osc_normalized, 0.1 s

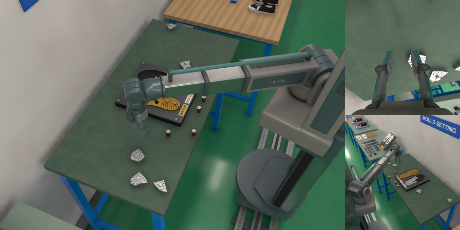R 534 530 953, 0 0 -100, -99 11 0, 33. Base. Camera -13 1063 2009, 36 -50 -79, -82 -58 -1

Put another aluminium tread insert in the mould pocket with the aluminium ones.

[-0.036, 0.082, -0.059, 0.000, 0.000, 0.000, 0.31, 0.000, 0.000, 0.000]
